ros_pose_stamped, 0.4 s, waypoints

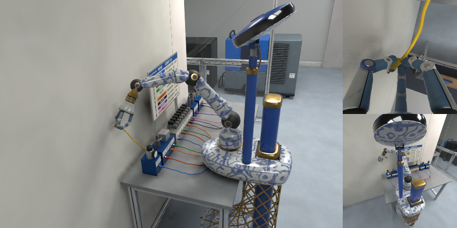R 622 328 1187, 26 56 -79, -90 43 0, 7, tips 0 -16 146, 7 8 144, -4 7 142. Base. Camera -193 1460 1928, 36 -82 -45, -93 -37 -7
pose: {position: {x: 0.6219, y: 0.3280, z: 1.1865}, orientation: {x: -0.505, y: 0.799, z: 0.176, w: 0.276}}
gripper: {position: 0.0072}
thumb: {thumb_x: 0.0000, thumb_y: -0.0157, thumb_z: 0.1459}
index: {index_x: 0.0073, index_y: 0.0076, index_z: 0.1444}
middle: {middle_x: -0.0041, middle_y: 0.0075, middle_z: 0.1422}
base: {forward: 0.0000, left: 0.0000, turn_left: 0.000}

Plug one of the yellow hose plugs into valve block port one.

pose: {position: {x: 0.6291, y: 0.3410, z: 1.2824}, orientation: {x: -0.414, y: 0.798, z: 0.202, w: 0.389}}
gripper: {position: 0.0118}
thumb: {thumb_x: 0.0000, thumb_y: 0.0085, thumb_z: 0.1318}
index: {index_x: -0.0148, index_y: -0.0089, index_z: 0.1254}
middle: {middle_x: 0.0140, middle_y: -0.0085, middle_z: 0.1261}
base: {forward: 0.0001, left: 0.0000, turn_left: 0.000}
